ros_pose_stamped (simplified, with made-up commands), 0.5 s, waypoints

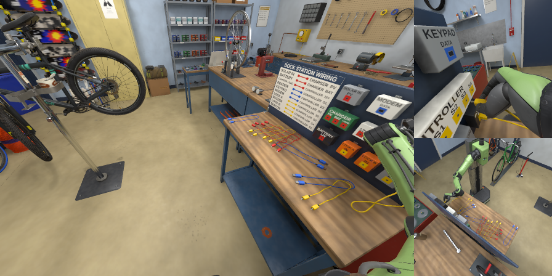R 297 -785 216, 4 -73 -68, -98 -15 10, 2, tips 15 34 124, 16 57 125, 7 45 62, -10 44 55. Base. Head -8 39. Camera 135 -13 602, 76 -11 -63, -15 -99 0
pose: {position: {x: 0.2971, y: -0.7847, z: 0.2159}, orientation: {x: 0.708, y: -0.584, z: 0.268, w: 0.293}}
gripper: {position: 0.0024}
thumb: {thumb_x: 0.0154, thumb_y: 0.0339, thumb_z: 0.1237}
index: {index_x: 0.0160, index_y: 0.0572, index_z: 0.1245}
middle: {middle_x: 0.0066, middle_y: 0.0454, middle_z: 0.0619}
ring: {ring_x: -0.0100, ring_y: 0.0438, ring_z: 0.0549}
base: {forward: 0.0000, left: 0.0000, turn_left: 0.000}
head: {pan: -0.148, tilt: 0.688}

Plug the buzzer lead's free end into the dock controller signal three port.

pose: {position: {x: 0.2983, y: -0.7944, z: 0.2169}, orientation: {x: 0.705, y: -0.597, z: 0.270, w: 0.272}}
gripper: {position: 0.0000}
thumb: {thumb_x: 0.0176, thumb_y: 0.0528, thumb_z: 0.1168}
index: {index_x: 0.0192, index_y: 0.0389, index_z: 0.1168}
middle: {middle_x: 0.0066, middle_y: 0.0455, middle_z: 0.0617}
base: {forward: 0.0001, left: 0.0000, turn_left: 0.000}
